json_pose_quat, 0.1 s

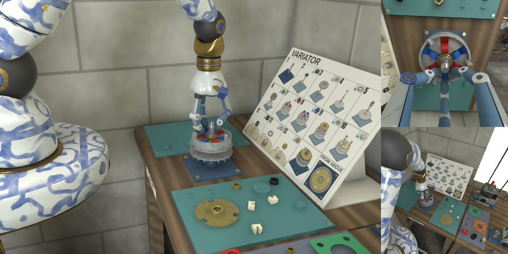R 489 89 908, 0 0 -100, -88 47 0, 27, tips 0 -21 146, 21 12 147, -17 10 146. Base. Camera 205 -702 1265, 26 88 -40, 96 -29 0
{"arm": {"position": [0.489, 0.089, 0.908], "rotation": [0.000, 0.512, -0.859, 0.000], "gripper": 0.027, "thumb": [0.000, -0.021, 0.146], "index": [0.021, 0.012, 0.147], "middle": [-0.017, 0.010, 0.146]}, "base": [0.000, 0.000, 0.000]}

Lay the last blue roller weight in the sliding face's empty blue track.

{"arm": {"position": [0.488, 0.090, 0.929], "rotation": [0.000, 0.513, -0.858, 0.000], "gripper": 0.035, "thumb": [0.000, -0.020, 0.147], "index": [0.019, 0.011, 0.147], "middle": [-0.028, 0.015, 0.150]}}
